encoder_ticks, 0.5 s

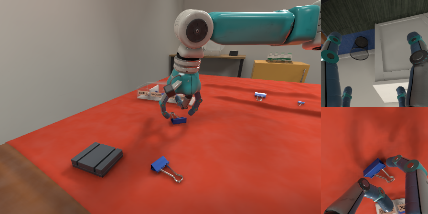R joints 36 77 -37 125 67 -87 78, 405 -376 772, 18 -9 -98, 88 -43 20, 63, tips 0 23 83, 34 0 123, 0 100 105, -35 0 124. L joints 67 70 -46 121 74 -94 24, 476 286 904, 36 4 -93, -73 63 -26, 126, tips 0 73 123, 73 0 123, 0 -73 123, -73 0 123. Torso joints 324. Base. Head -43 22. Camera 146 -63 951, 68 -63 -37, -68 -73 0
2460,2922,1624,3467,2810,1056,2941,63,0,23,83,34,0,123,0,100,105,-35,0,124,2810,2843,1527,3429,2891,979,2325,126,0,73,123,73,0,123,0,-73,123,-73,0,123,324,0,0,2048,1560,2296

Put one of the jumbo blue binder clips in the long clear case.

2446,2912,1613,3452,2788,1074,2928,63,0,24,85,34,0,123,0,100,105,-35,0,124,2810,2843,1527,3429,2891,979,2325,126,0,73,123,73,0,123,0,-73,123,-73,0,123,324,0,0,2048,1560,2296
